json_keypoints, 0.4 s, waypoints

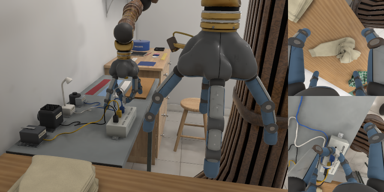R 471 43 100, 0 0 -100, -91 42 0, 13, tips 0 -15 178, 116 0 177, 1 17 179, -116 0 177. L 166 600 271, 0 0 -100, 0 -100 0, 195, tips 0 110 179, 110 0 179, 0 -110 179, -110 0 179. Camera 213 1013 484, 16 -92 -35, -98 -18 2
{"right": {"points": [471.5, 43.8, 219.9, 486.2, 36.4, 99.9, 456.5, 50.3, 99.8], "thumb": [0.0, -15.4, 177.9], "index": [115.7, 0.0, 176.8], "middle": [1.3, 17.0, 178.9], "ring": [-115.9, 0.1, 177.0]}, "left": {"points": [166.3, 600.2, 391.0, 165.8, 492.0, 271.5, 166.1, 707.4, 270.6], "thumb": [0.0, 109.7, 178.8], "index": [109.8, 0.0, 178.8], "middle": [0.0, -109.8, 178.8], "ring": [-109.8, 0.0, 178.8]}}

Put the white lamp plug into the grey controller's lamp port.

{"right": {"points": [471.6, 39.3, 211.7, 481.1, 39.1, 91.6, 463.1, 47.8, 91.9], "thumb": [0.0, 12.9, 158.5], "index": [115.2, 0.0, 177.0], "middle": [0.2, -24.8, 146.1], "ring": [-116.0, 0.0, 176.9]}, "left": {"points": [166.3, 600.5, 390.9, 165.8, 492.3, 271.3, 166.0, 707.7, 270.4]}}
